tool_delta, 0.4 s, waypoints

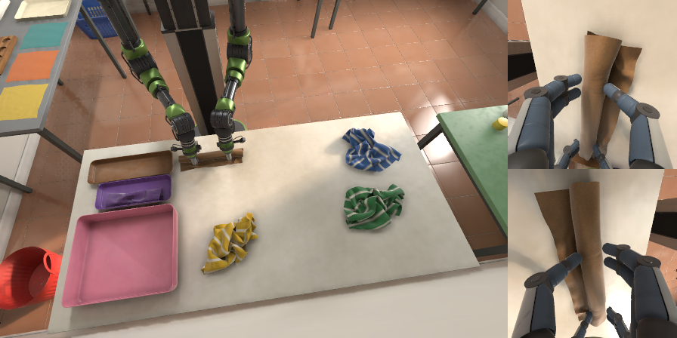R -295 1012 574, -4 97 25, -13 -25 96, 30, tips 0 -24 145, 12 23 146, -12 24 147. L -137 1013 598, -3 97 25, 14 25 -96, 32, tips 0 25 146, 12 -24 147, -12 -24 147. Base. Camera 1057, -1 90 44, 100 1 0

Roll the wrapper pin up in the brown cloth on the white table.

R500512504553499501497t500501500i500498500m500498499 L500489504447499499496t500498500i500503500m500503500 B500500500
